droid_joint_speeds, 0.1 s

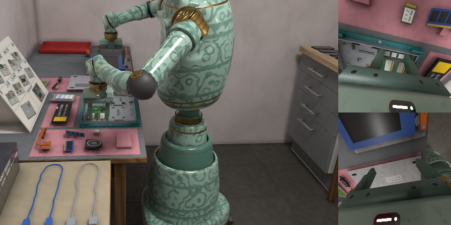R joints 38 79 -45 127 105 -102 -13, 349 -365 891, -1 -1 -100, -100 1 1, 110. L joints 58 47 -73 116 95 -108 9, 397 198 825, 0 0 -100, 100 -1 0, 51. Torso joints 318. Base. Camera 343 1557 1446, -15 -91 -40, -99 14 5

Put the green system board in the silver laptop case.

[0.00, 0.00, 0.00, 0.00, 0.00, 0.00, 0.00, 0.00, 0.02, -0.02, -0.01, -0.04, 0.02, -0.02, 0.00, 0.44, 0.000, 0.000, 0.000, 0.00]
